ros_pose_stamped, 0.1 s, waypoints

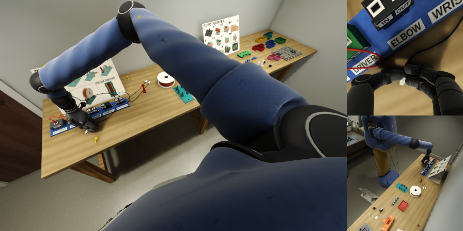R 721 214 854, -5 5 -100, -61 -79 -1, 1, tips 0 -14 158, 15 8 159, -15 11 161. Base. Camera 120 -38 1559, 50 -29 -82, -50 -87 0
pose: {position: {x: 0.7212, y: 0.2142, z: 0.8539}, orientation: {x: -0.947, y: 0.321, z: 0.031, w: 0.015}}
gripper: {position: 0.0011}
thumb: {thumb_x: 0.0000, thumb_y: -0.0141, thumb_z: 0.1584}
index: {index_x: 0.0152, index_y: 0.0078, index_z: 0.1585}
middle: {middle_x: -0.0152, middle_y: 0.0111, middle_z: 0.1608}
base: {forward: 0.0000, left: 0.0000, turn_left: 0.000}

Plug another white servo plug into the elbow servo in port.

pose: {position: {x: 0.7204, y: 0.2144, z: 0.8505}, orientation: {x: -0.947, y: 0.321, z: 0.031, w: 0.014}}
gripper: {position: 0.0000}
thumb: {thumb_x: 0.0000, thumb_y: -0.0108, thumb_z: 0.1567}
index: {index_x: 0.0152, index_y: 0.0081, index_z: 0.1584}
middle: {middle_x: -0.0152, middle_y: 0.0061, middle_z: 0.1587}
